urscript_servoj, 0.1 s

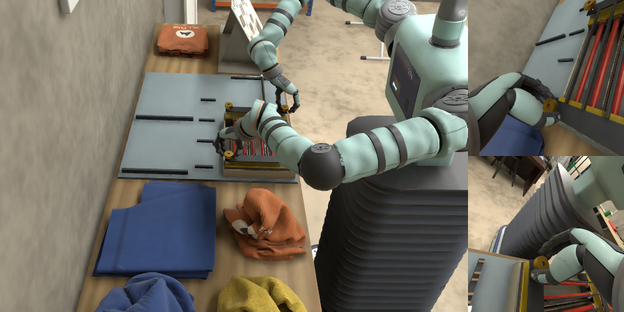R joints 87 72 -104 109 -73 78 43, 342 -242 82, 0 1 -100, -86 52 1, 27, tips 12 19 104, 20 59 105, 5 59 105. L joints 80 37 -83 95 65 -61 74, 525 -2 83, -1 0 -100, -85 52 1, 24, tips 14 -21 104, 21 -58 105, 5 -58 105. Torso joints 258. Base. Camera 562 979 927, -4 -75 -66, -100 1 5
servoj([1.5100, 1.2501, -1.8204, 1.8973, -1.2799, 1.3693, 0.7463]) # right
rq_move(168) # right
set_thumb([0.012, 0.019, 0.104]) # right
set_index([0.020, 0.059, 0.105]) # right
set_middle([0.005, 0.059, 0.105]) # right
servoj([1.3965, 0.6428, -1.4418, 1.6530, 1.1340, -1.0726, 1.2986]) # left
rq_move(178) # left
set_thumb([0.014, -0.021, 0.104]) # left
set_index([0.021, -0.058, 0.105]) # left
set_middle([0.005, -0.058, 0.105]) # left
set_torso([0.258])
set_base([0.000, 0.000, 0.0000])

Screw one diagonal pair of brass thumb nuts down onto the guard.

servoj([1.6112, 1.1078, -1.9064, 1.8701, -1.4487, 1.5729, 0.4006]) # right
rq_move(182) # right
set_thumb([0.011, 0.019, 0.104]) # right
set_index([0.020, 0.054, 0.105]) # right
set_middle([0.005, 0.055, 0.105]) # right
servoj([1.4038, 0.5312, -1.4318, 1.6379, 1.1418, -1.5072, 1.9553]) # left
rq_move(192) # left
set_thumb([0.013, -0.024, 0.104]) # left
set_index([0.020, -0.053, 0.105]) # left
set_middle([0.006, -0.060, 0.106]) # left
set_base([0.000, 0.000, 0.0003])
